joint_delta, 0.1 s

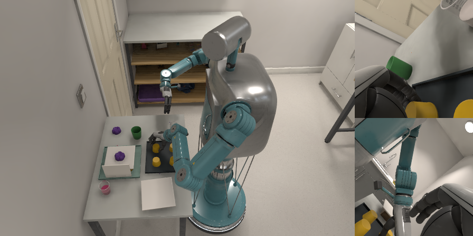R joints 13 62 -32 117 131 -49 -93, 325 -145 157, 12 62 -78, -8 79 61, 57, tips 15 11 125, 21 83 126, 4 83 125. L joints 47 25 -88 114 0 -71 43, 389 9 28, 30 16 -94, -68 72 -9, 34, tips 15 -20 125, 21 -70 125, 3 -69 126. Torso joints 378. Base. Camera 311 892 1118, -3 -71 -70, -100 5 -1

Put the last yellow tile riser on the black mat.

R499500500500500500499501t500500500i500500500m500500500 L500500499501500500501486t500499500i500500500m500500500 B500500500
